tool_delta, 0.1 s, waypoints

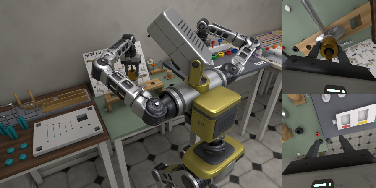R 338 554 1193, 0 100 1, 92 0 40, 65. L -96 561 1040, 0 100 0, -95 0 30, 53. Base. Camera 1535, -5 56 83, 100 8 0

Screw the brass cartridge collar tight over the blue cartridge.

R500499499500499500500 L500500501500500559494 B501500500
